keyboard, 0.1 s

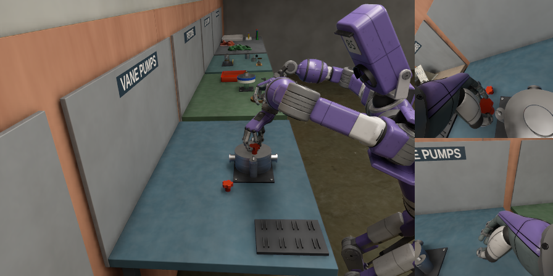R 236 506 1492, -28 82 -50, -88 0 48, 14, tips 15 32 124, 23 61 125, 7 61 125, -10 41 66. L 151 544 1093, 0 100 0, 85 0 53, 33, tips 15 -23 124, 24 -71 125, 6 -72 125, -10 -43 56. Base. Camera 698, -3 42 91, 100 6 0

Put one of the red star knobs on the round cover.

R> x1 L> a1 f2 w1 x15
